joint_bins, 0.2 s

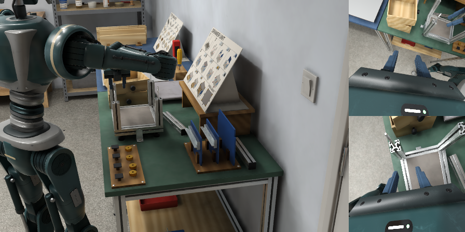R joints 71 39 -85 119 57 -68 38, 433 -47 1016, 33 33 -88, 71 -71 0, 46. L joints 80 108 -75 135 106 -53 -16, 354 323 1150, 50 -41 -76, -64 -77 0, 46. Torso joints 505. Base. Camera -870 -1246 1641, 75 52 -41, 56 -83 -2

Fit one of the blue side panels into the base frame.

130 155 128 143 149 115 114 106 128 128 128 128 128 128 128 106 128 128 128 128
